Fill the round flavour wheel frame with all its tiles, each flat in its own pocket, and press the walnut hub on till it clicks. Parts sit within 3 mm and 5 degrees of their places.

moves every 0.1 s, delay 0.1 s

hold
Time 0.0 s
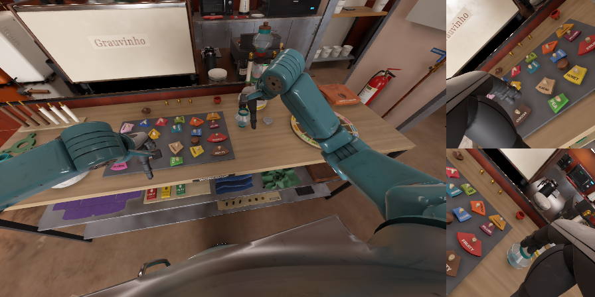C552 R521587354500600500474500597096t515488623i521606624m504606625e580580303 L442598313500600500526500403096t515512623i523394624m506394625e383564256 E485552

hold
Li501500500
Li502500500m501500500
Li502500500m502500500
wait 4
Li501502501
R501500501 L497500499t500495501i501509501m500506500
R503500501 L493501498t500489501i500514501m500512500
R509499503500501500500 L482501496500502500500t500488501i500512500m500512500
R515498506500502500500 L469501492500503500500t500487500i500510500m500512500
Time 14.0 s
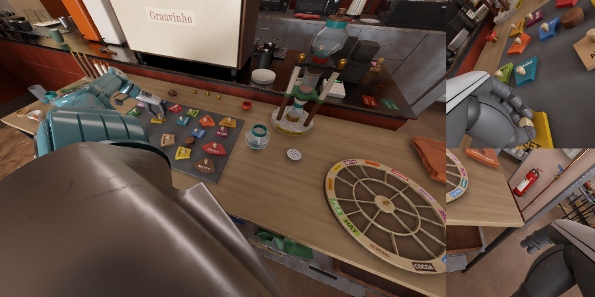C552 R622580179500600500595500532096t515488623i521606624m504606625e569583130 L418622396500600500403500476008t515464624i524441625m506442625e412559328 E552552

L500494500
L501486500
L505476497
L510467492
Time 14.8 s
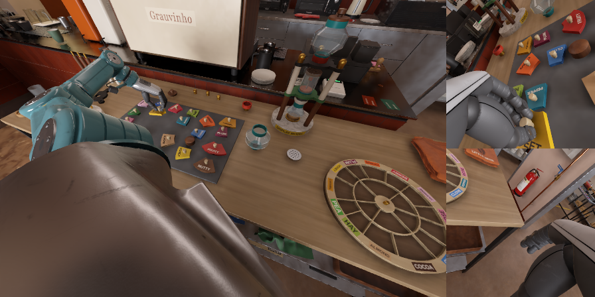C552 R622580179500600500595500531096t515488623i521606624m504606625e569583130 L426604390500600500403500476007t516464624i524441625m506442625e401556317 E552552

L556461458499500500500e489503479
L561465454e493502486
L565473454e497500494
L566484455e500498501
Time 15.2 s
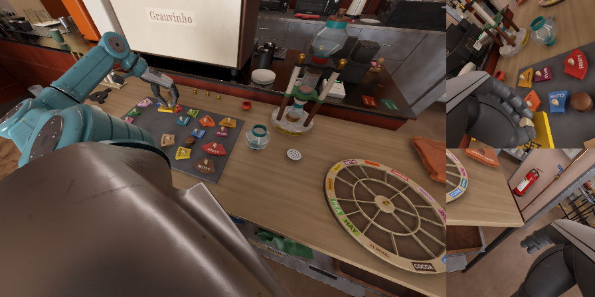C552 R622580179500600500595500531096t515488623i521606624m504606625e569583130 L448587373499600500403499475007t516464624i524441625m506442625e396558308 E552552

L568493457e502495508
L569498457t499494498m500504498e506492517
L570500458e513488528
L570500460e522482539
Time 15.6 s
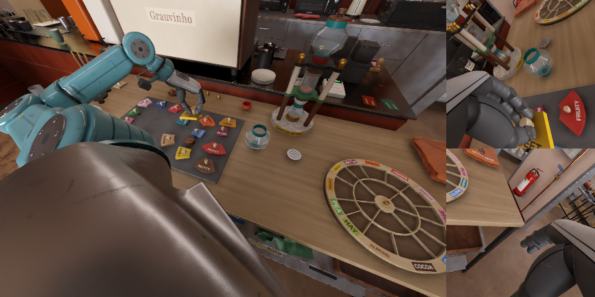C552 R622580179500600500595500531096t515488623i521606624m504606625e569583130 L476583354499600500403499475007t515464624i524441625m506442625e397555311 E552552

L570500462500500499500
L571500463
L573500463
L573500465
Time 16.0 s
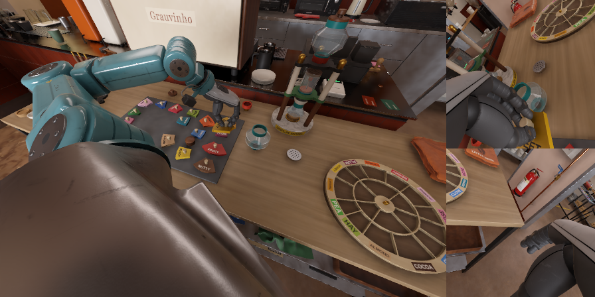C552 R622580179500600500595500531096t515488623i521606624m504606625e569583130 L505583338499600500403499475007t515464624i524441625m506443625e410544331 E552552

L573500466
L574500468e593461527
L575500470e595467513
L576499472e592478501
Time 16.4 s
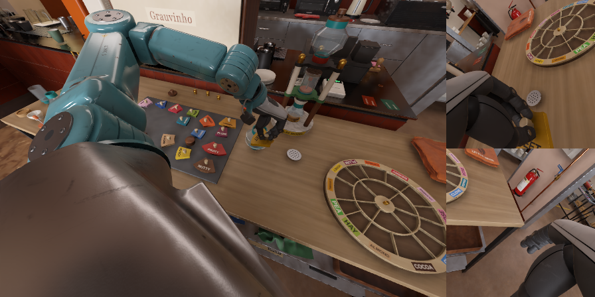C552 R622580179500600500595500531096t515488623i521606624m504606625e569583130 L535583324499600500403499475007t515464624i524441625m506443625e446526348 E552552

L576500473e588486490
L577501474e583492481
L578504476e577499475
L577512478e571508469
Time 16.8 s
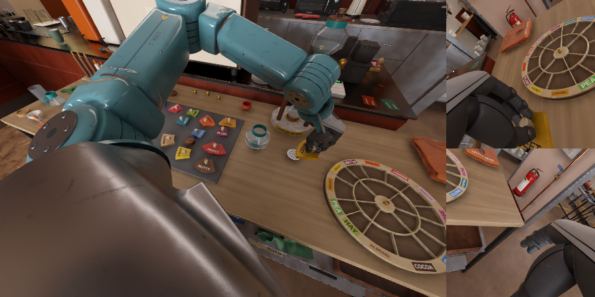C552 R622580179500600500595500531096t515488623i521606624m504606625e569583130 L567583312499600499403499475007t515464624i524441625m506443625e483519345 E552552

L577522479e568519463
L578531481e565529456
L572537484e556533452
L562538487
